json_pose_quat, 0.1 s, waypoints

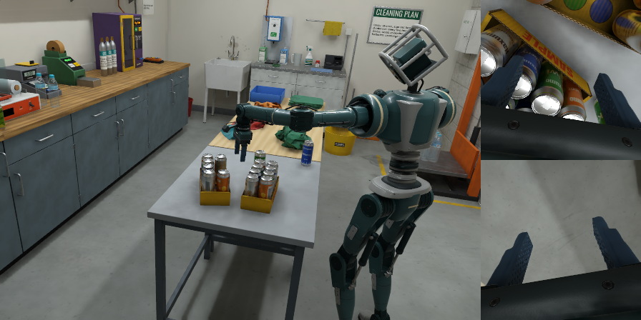R 417 -243 1033, 0 0 -100, 78 62 0, 68. L 332 638 1024, 1 2 -100, 99 -16 1, 80. Base. Camera -1067 1372 1659, 82 -43 -39, -44 -90 7
{"right": {"position": [0.417, -0.243, 1.033], "rotation": [0.000, -0.433, -0.901, 0.002], "gripper": 0.068}, "left": {"position": [0.332, 0.638, 1.024], "rotation": [0.006, -0.762, -0.648, -0.011], "gripper": 0.080}, "base": [0.000, 0.000, 0.000]}

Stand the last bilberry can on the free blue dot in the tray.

{"right": {"position": [0.416, -0.243, 1.033], "rotation": [0.000, -0.437, -0.899, 0.002]}, "left": {"position": [0.358, 0.563, 1.022], "rotation": [0.009, -0.780, -0.625, -0.015]}, "base": [0.001, 0.000, 0.000]}
